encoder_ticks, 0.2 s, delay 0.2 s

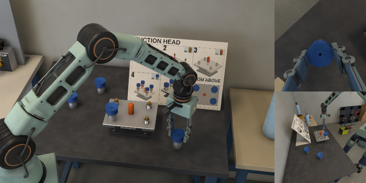R joints 67 49 -11 81 10 50 -35, 180 -563 917, -1 0 -100, 73 68 -1, 50. Torso joints 411. Base. Camera -705 -160 1930, 74 -20 -64, -26 -97 0
2815,2609,1918,2975,2167,2620,1652,50,411,0,0,2048

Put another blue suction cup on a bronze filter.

2857,2540,2049,3020,2038,2634,1212,40,411,0,0,2048
